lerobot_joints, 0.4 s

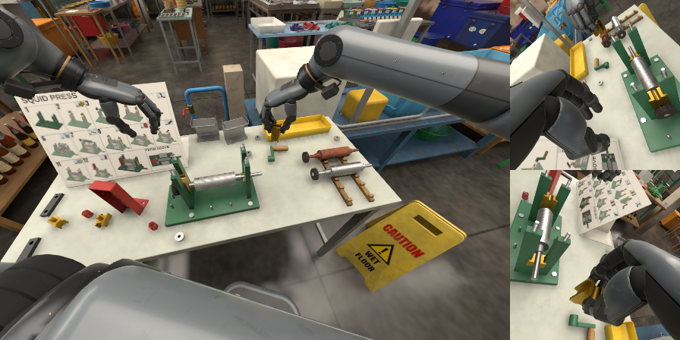R joints 93 50 -70 100 114 -60 -21, 537 59 1009, 1 -1 -100, 3 100 -1, 18, tips 17 31 123, 25 65 124, 6 66 124, -14 61 121. L joints -40 86 63 121 122 -79 -29, 402 390 1040, 0 0 -100, -64 77 0, 32, tips 16 -22 123, 26 -71 125, 6 -71 125, -15 -71 121. Torso joints 559. Base. Head 14 50. Camera 125 19 1309, 62 16 -77, 25 -97 0
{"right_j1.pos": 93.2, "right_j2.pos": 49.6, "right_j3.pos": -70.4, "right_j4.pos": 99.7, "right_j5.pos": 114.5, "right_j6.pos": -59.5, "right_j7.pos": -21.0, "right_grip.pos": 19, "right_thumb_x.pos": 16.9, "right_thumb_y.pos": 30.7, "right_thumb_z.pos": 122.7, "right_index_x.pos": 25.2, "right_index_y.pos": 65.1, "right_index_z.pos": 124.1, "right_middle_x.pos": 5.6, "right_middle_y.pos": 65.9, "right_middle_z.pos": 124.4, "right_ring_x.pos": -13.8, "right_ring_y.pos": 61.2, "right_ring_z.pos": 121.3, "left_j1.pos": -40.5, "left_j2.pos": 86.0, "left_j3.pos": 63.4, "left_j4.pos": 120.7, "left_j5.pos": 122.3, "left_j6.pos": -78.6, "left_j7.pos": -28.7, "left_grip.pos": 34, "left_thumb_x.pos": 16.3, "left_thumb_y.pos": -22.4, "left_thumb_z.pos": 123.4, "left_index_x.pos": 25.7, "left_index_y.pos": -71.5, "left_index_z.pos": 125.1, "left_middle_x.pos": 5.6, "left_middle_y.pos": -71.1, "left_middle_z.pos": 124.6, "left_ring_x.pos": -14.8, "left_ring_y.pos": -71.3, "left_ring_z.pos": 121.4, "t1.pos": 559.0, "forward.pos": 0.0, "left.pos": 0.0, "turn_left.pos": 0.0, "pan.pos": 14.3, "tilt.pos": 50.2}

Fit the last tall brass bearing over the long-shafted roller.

{"right_j1.pos": 96.5, "right_j2.pos": 43.8, "right_j3.pos": -64.2, "right_j4.pos": 98.7, "right_j5.pos": 123.0, "right_j6.pos": -68.0, "right_j7.pos": -30.4, "right_grip.pos": 4, "right_thumb_x.pos": 19.9, "right_thumb_y.pos": 49.8, "right_thumb_z.pos": 116.6, "right_index_x.pos": 24.2, "right_index_y.pos": 53.4, "right_index_z.pos": 120.3, "right_middle_x.pos": 5.6, "right_middle_y.pos": 58.3, "right_middle_z.pos": 121.6, "right_ring_x.pos": -14.1, "right_ring_y.pos": 61.5, "right_ring_z.pos": 121.3, "left_j1.pos": -40.5, "left_j2.pos": 85.9, "left_j3.pos": 63.5, "left_j4.pos": 120.8, "left_j5.pos": 122.3, "left_j6.pos": -78.7, "left_j7.pos": -28.8, "left_grip.pos": 34, "left_thumb_x.pos": 16.3, "left_thumb_y.pos": -22.5, "left_thumb_z.pos": 123.4, "left_index_x.pos": 26.1, "left_index_y.pos": -72.1, "left_index_z.pos": 125.1, "left_middle_x.pos": 5.6, "left_middle_y.pos": -71.2, "left_middle_z.pos": 124.6, "left_ring_x.pos": -14.8, "left_ring_y.pos": -71.4, "left_ring_z.pos": 121.4, "t1.pos": 559.1, "forward.pos": 0.0, "left.pos": 0.0, "turn_left.pos": 0.0, "pan.pos": 14.3, "tilt.pos": 50.2}
